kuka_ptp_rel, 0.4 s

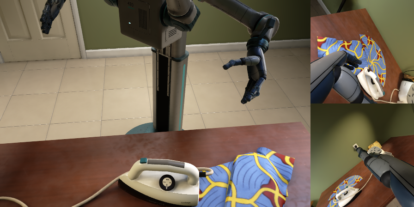R joints 147 61 51 128 -62 -11 85, 470 13 1154, -8 95 -29, 100 8 0, 32, tips 68 95 78, 26 139 94, 5 145 103, -17 137 97, -38 118 84. L joints 138 6 -93 125 -111 105 141, 307 574 1055, 93 -29 -23, -9 -78 62, 93, tips 15 10 122, 21 -103 119, 4 -105 123, -13 -106 119, -28 -102 98. Torso joints 728. Camera 970 823 1539, -58 -50 -65, -65 76 0

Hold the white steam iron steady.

R: GRIP(26.7)
R: SET_thumb({thumb_x -3.8, thumb_y 1.2, thumb_z -0.1})
R: SET_index({index_x 0.5, index_y 0.5, index_z -1.0})
R: SET_middle({middle_x 0.1, middle_y 2.1, middle_z -2.4})
R: SET_ring({ring_x -0.4, ring_y 3.0, ring_z -2.6})
L: GRIP(87.1)
L: SET_thumb({thumb_x 22.9, thumb_y -16.5, thumb_z 0.0})
L: SET_index({index_x 0.0, index_y 17.1, index_z 4.0})
L: SET_middle({middle_x 0.0, middle_y -19.4, middle_z -6.6})
L: SET_ring({ring_x -2.0, ring_y -13.0, ring_z -6.0})
L: SET_little({little_x -4.6, little_y -6.7, little_z -4.6})
